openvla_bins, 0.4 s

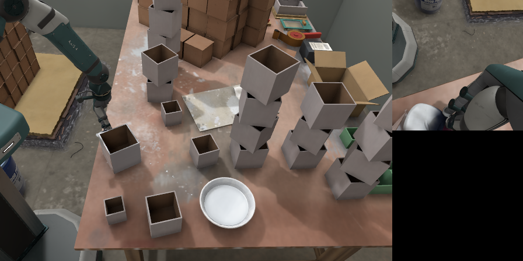R -343 -10 1129, 27 92 28, -49 -12 87, 0, tips 12 37 124, 23 45 124, 5 49 126. Base. Camera 1709, 8 -67 -74

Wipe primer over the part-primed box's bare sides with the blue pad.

118 158 151 128 128 128 0 128 128 128 128 128 128 128 128 128 128 128 128
